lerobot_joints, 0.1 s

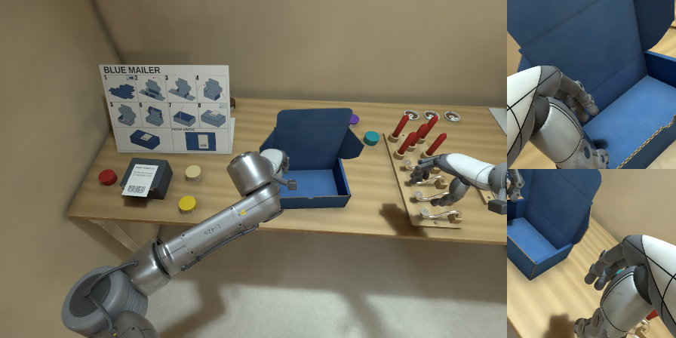R joints 107 67 -114 129 45 -37 89, 611 -115 196, 4 12 -99, 91 39 9, 48, tips 13 19 134, 25 83 135, 7 83 135, -12 83 132. L joints 45 61 -46 115 49 -60 56, 679 230 113, 5 -21 -98, -98 18 -9, 48, tips 13 -19 134, 25 -83 135, 6 -83 135, -11 -84 131. Torso joints 598. Base. Camera 253 273 743, 59 5 -81, 7 -100 -1
{"right_j1.pos": 106.7, "right_j2.pos": 67.5, "right_j3.pos": -113.9, "right_j4.pos": 128.6, "right_j5.pos": 44.6, "right_j6.pos": -37.0, "right_j7.pos": 89.0, "right_grip.pos": 46, "right_thumb_x.pos": 13.4, "right_thumb_y.pos": 18.8, "right_thumb_z.pos": 134.0, "right_index_x.pos": 24.6, "right_index_y.pos": 82.7, "right_index_z.pos": 135.3, "right_middle_x.pos": 6.5, "right_middle_y.pos": 83.0, "right_middle_z.pos": 134.9, "right_ring_x.pos": -11.6, "right_ring_y.pos": 83.3, "right_ring_z.pos": 131.5, "left_j1.pos": 45.5, "left_j2.pos": 61.4, "left_j3.pos": -46.1, "left_j4.pos": 115.4, "left_j5.pos": 49.2, "left_j6.pos": -59.9, "left_j7.pos": 55.6, "left_grip.pos": 46, "left_thumb_x.pos": 13.4, "left_thumb_y.pos": -18.9, "left_thumb_z.pos": 133.9, "left_index_x.pos": 24.7, "left_index_y.pos": -82.5, "left_index_z.pos": 134.9, "left_middle_x.pos": 6.2, "left_middle_y.pos": -83.1, "left_middle_z.pos": 135.2, "left_ring_x.pos": -11.4, "left_ring_y.pos": -83.5, "left_ring_z.pos": 131.2, "t1.pos": 598.1, "forward.pos": 0.0, "left.pos": 0.0, "turn_left.pos": 0.0}

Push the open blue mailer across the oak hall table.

{"right_j1.pos": 107.0, "right_j2.pos": 67.5, "right_j3.pos": -113.9, "right_j4.pos": 128.5, "right_j5.pos": 45.1, "right_j6.pos": -36.9, "right_j7.pos": 88.7, "right_grip.pos": 46, "right_thumb_x.pos": 13.3, "right_thumb_y.pos": 18.7, "right_thumb_z.pos": 133.7, "right_index_x.pos": 24.9, "right_index_y.pos": 82.4, "right_index_z.pos": 135.3, "right_middle_x.pos": 6.5, "right_middle_y.pos": 83.2, "right_middle_z.pos": 134.9, "right_ring_x.pos": -11.6, "right_ring_y.pos": 83.8, "right_ring_z.pos": 131.5, "left_j1.pos": 43.7, "left_j2.pos": 61.7, "left_j3.pos": -45.5, "left_j4.pos": 115.5, "left_j5.pos": 47.0, "left_j6.pos": -61.7, "left_j7.pos": 63.9, "left_grip.pos": 46, "left_thumb_x.pos": 13.7, "left_thumb_y.pos": -19.1, "left_thumb_z.pos": 133.9, "left_index_x.pos": 25.0, "left_index_y.pos": -82.4, "left_index_z.pos": 135.0, "left_middle_x.pos": 6.3, "left_middle_y.pos": -83.6, "left_middle_z.pos": 134.8, "left_ring_x.pos": -11.4, "left_ring_y.pos": -83.1, "left_ring_z.pos": 131.1, "t1.pos": 595.8, "forward.pos": -0.1, "left.pos": 0.0, "turn_left.pos": 0.0}
